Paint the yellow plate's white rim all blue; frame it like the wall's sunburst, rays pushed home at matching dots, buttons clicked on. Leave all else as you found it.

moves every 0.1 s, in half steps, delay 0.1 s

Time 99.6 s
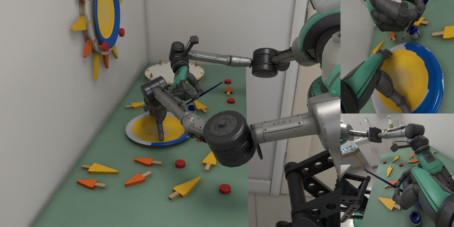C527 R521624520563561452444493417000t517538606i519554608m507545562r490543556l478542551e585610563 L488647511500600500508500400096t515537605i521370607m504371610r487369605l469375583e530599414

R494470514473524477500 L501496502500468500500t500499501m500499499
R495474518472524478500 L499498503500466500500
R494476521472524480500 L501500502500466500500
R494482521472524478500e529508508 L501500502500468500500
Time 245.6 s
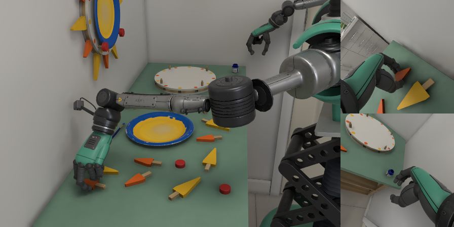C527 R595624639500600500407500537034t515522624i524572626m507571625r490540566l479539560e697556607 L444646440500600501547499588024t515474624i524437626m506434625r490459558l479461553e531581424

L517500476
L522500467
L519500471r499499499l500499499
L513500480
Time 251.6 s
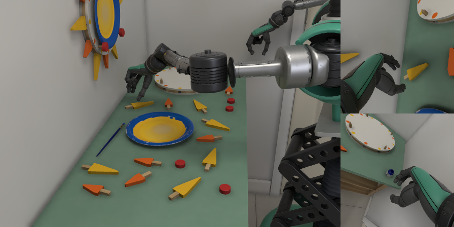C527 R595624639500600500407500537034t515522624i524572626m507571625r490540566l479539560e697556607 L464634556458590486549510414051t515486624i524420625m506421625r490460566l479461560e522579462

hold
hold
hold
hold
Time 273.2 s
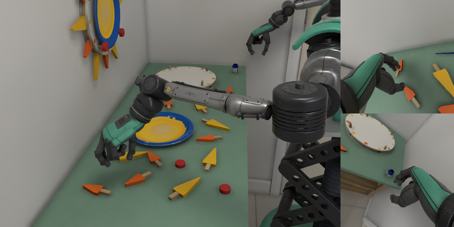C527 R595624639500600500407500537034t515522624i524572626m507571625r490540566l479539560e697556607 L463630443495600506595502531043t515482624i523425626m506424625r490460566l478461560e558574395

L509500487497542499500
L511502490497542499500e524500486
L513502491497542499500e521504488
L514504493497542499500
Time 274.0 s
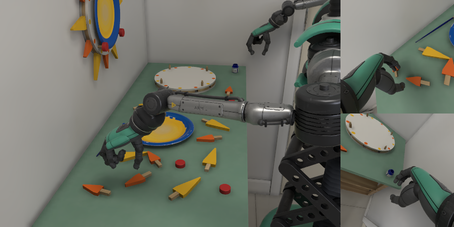C527 R596624639500600500407500537034t515522624i524572626m507571625r490540566l479539560e697556607 L468631439500600503596501473043t515482624i523425626m506424625r490460566l478461560e566573391

L517510507496542500500
L518512509496540500500
L518512509496536502500
L515510508498528501500
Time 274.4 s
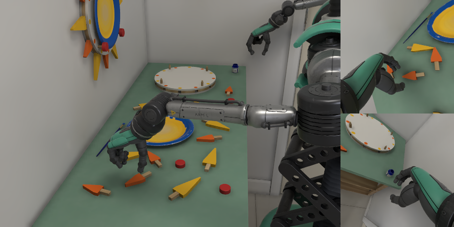C527 R595624639500600500407500537034t515522624i524572626m507571625r490540566l479539560e697556607 L472633440501600500585500447043t515482624i523425626m506424625r490460566l478461560e567573391

L509506505500518500500
L504502503499510498500
hold
L501500502500500500500
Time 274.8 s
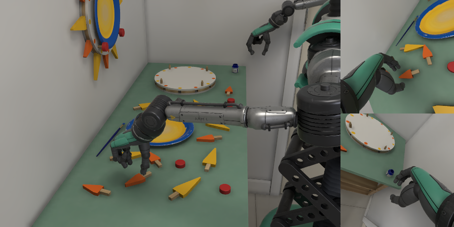C527 R595624639500600500407500537034t515522624i524572626m507571625r490540566l479539560e697556607 L474635441500600499576499435043t515482624i523425626m506424625r490460566l478461560e567573391

hold
L502500499
L504508503
L506526513
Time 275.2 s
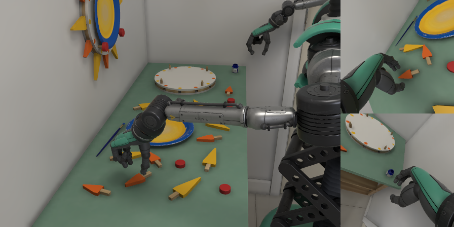C527 R595624639500600500407500537034t515522624i524572626m507571625r490540566l479539560e697556607 L474635441500600499576499435043t515482624i523425626m506424625r490460566l478461560e567573391

L509536518500498500500
L507536514
L504530509
L502528504
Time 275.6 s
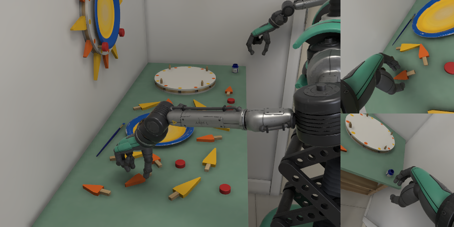C527 R595624639500600500407500537034t515522624i524572626m507571625r490540566l479539560e697556607 L475641444501600499577499436043t515482624i523425626m506424625r490460566l478461560e566573391

L500518500
L500510500
hold
hold
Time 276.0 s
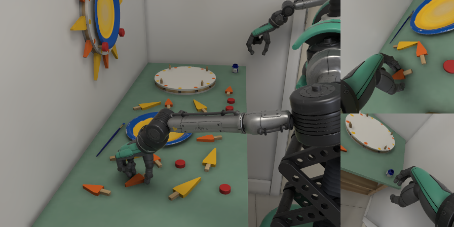C527 R595624639500600500407500537034t515522624i524572626m507571625r490540566l479539560e697556607 L475645444500600500577499436043t515482624i523425626m506424625r490460566l478461560e565573392

Lt500495500i500505500m500505500
hold
Lt500495500i500506500m500505500
Lt500496500i500506500m500505500
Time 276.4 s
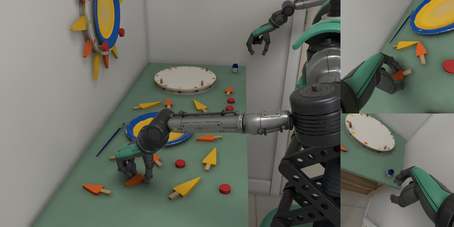C527 R595624639500600500407500537034t515522624i524572626m507571625r490540566l479539560e697556607 L476645444500600499577499436036t515479624i523428626m506427625r490460566l478461560e565573392

Lt500496500i500506500m500505500
Lt500496500i500506500m500505500
Lt500495500i500506500m500505500
Lt500500499i500501500m500505500
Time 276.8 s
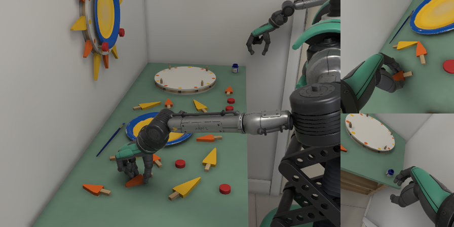C527 R595624639500600500407500537034t515522624i524572626m507571625r490540566l479539560e697556607 L476645444500600499577499436026t515475625i523434626m506433625r490460566l478461560e565573392

Lm500503500
Lt501494499i500504499m500501499l500500499
Lt501490498i500506498m500501498r500500498l501500497
Lr500500497
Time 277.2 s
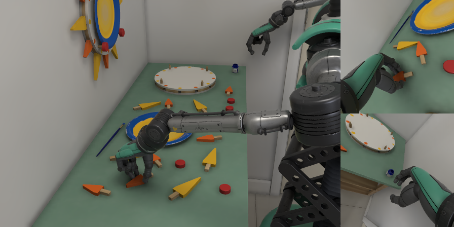C527 R595624639500600500407500537034t515522624i524572626m507571625r490540566l479539560e697556607 L475645444500600499577499436024t515475624i524436626m506436626r490460566l478461560e565573392

Li499504499m500502499
Lr500500497l500500498
Lt500496500i499501500m500502500r500500497l500500498
Lt501495499i500502499l500500498
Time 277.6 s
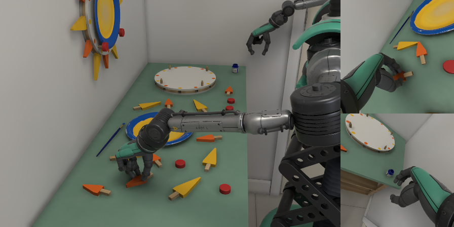C527 R596624639500600500407500537034t515522624i524572626m507571625r490540566l479539560e697556607 L476644444500600500577500436014t515468623i523441624m506437624r490460563l479461557e565573391

Lt501494498m500502499r500500497l501499498
Lt501493498m500503499l501499498
Lr500499497l501499498
Ll500500498
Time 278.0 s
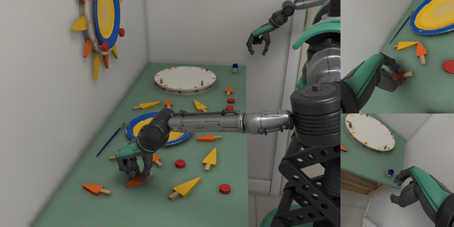C527 R596624639500600500407500537034t515522624i524572626m507571625r490540566l479539560e697556607 L476645444500600500577500436014t515468623i524441624m506437624r490460560l479460554e565573391

L498502492r500499498l500499498
L496502478
L493502463
L494502461r499499499l500499499
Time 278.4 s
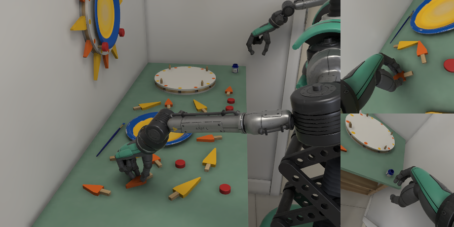C527 R596624639500600500407500537034t515522624i524572626m507571625r490540566l479539560e697556607 L475644443500600500577500436014t516468623i524440624m506437624r490459557l479459552e566573391

L497502470
L497502484
Lr500498499
hold
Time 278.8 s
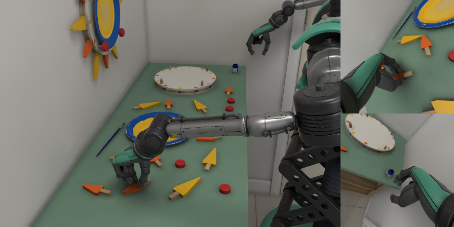C527 R596624639500600500407500537034t515522624i524572626m507571625r490540566l479539560e697556607 L474645437500600500577500436014t516468623i524440624m506437624r490458557l478458551e567573391

hold
R484496499500510500500t500494500i500505500m500506500 Lt500496499i499501500m500501499r500500501l500500501
R466494499499518498500t500488500i500511500m500511500 Lt500504500i500493501m500495500r500502503l501502502
R446492500498528496500t500484500i500516500m500516500 Lt499513501i501485501m500487501r500503506l500501504
